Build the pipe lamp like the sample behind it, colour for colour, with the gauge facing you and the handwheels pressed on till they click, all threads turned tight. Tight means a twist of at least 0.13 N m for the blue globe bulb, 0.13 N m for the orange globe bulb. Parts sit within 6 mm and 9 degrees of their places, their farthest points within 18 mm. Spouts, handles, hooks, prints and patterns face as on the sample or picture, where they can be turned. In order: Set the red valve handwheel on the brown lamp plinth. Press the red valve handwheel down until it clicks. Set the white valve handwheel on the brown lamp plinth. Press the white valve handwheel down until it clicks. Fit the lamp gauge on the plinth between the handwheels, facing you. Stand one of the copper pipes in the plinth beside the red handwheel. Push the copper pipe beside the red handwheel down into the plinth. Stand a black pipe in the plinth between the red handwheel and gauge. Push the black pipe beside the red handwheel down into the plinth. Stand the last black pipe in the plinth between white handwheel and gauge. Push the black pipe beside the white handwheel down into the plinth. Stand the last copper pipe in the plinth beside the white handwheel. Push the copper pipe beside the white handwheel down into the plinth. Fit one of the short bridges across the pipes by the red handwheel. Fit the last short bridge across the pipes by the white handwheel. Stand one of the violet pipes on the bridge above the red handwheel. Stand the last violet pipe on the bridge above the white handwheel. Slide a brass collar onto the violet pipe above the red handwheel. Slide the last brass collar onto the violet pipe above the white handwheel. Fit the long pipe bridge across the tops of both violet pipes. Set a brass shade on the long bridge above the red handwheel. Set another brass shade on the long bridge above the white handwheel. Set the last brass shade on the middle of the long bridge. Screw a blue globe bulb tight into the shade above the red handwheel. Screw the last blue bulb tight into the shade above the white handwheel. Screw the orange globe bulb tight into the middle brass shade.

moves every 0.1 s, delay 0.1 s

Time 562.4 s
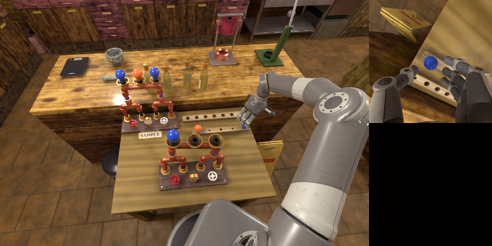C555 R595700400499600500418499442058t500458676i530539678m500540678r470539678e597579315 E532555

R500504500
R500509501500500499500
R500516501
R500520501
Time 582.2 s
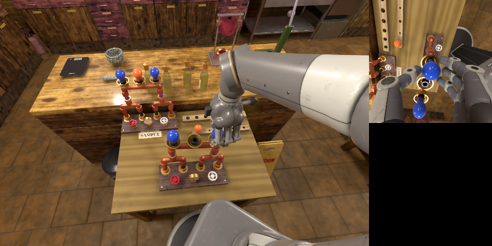C555 R531630335500600500540500408055t500463676i530532677m500541679r470532678e552521247 E532555

R500500500500451500500m500497500
R500500500500451500500t500499500r500502500
R500500501500452501500m500498500
R501500501500452501500
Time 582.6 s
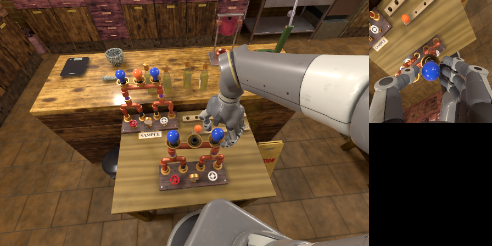C555 R531630335500600500588500452055t500460676i530537678m500538678r470537678e552521247 E532555

R500500500500452500500e500500499
R500500500500452500500
R500500500500452500500
R500499501500452500500
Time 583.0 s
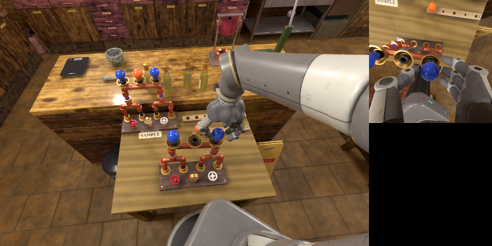C555 R531630335500600500594500534054t500460676i530537678m500538678r470537678e553521248 E532555

R501499501500452500500e500500500
R500500500500452500500
R499500500500452500500
R500500500500452500500
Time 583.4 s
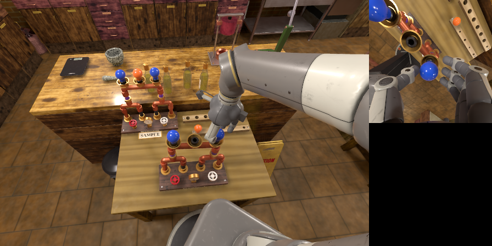C555 R531630335500600500554500584054t500460676i530537678m500538678r470537678e554521248 E532555

R500500500500452500500e501500500
R500500500500452500500
R500500500500452500500
R500500500499452500500e503500502
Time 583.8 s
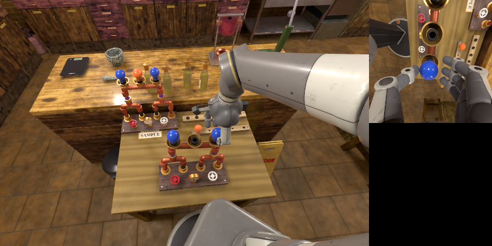C555 R530630335500600500482500598054t500460676i530537678m500538678r470537678e555521248 E532555

R500500500499452500500e502500502
R499500500500451500500e506501501
R499500499500449500500
R501500499500448500500e516502504
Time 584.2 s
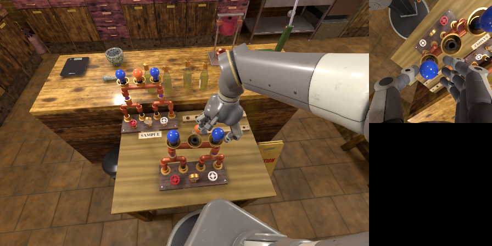C555 R530630335500600500419500559054t500460676i530537678m500538678r470537678e558521249 E532555

R500500500500447500500
R500500500500447500500e527505508
R500500499500448500500
R501500499500448500500e534510512
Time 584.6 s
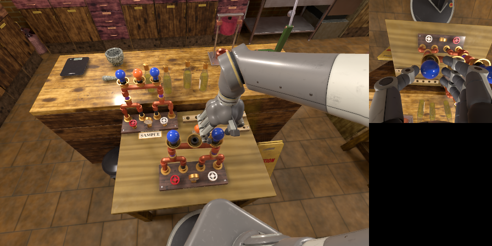C555 R530630335500600500402500480054t500460676i530537678m500538678r470537678e567523252 E532555

R501500500500447500500
R500500500500447500500
R500500500500448500500e529515515
R501500500500448500500
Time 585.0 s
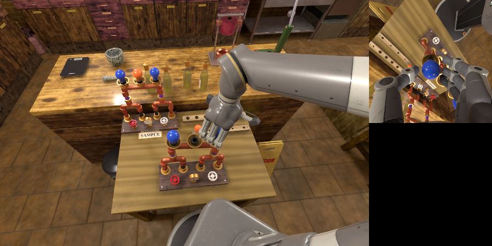C555 R530630335500600500448500415054t500460676i530537678m500538678r470537678e584529258 E532555

R500499499500458500500
R500500500500479500500
hold
R499500500500500499500
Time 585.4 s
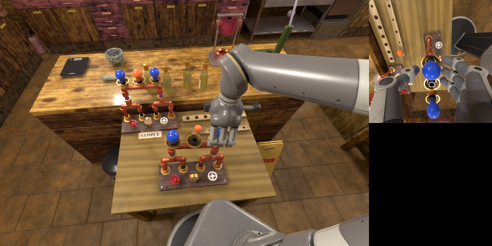C555 R530630335499600500495500400054t500460676i530537678m500538678r470537678e593534262 E532555

hold
hold
R500499498t500505500i500495500m500492500r500495500
Rm500489500
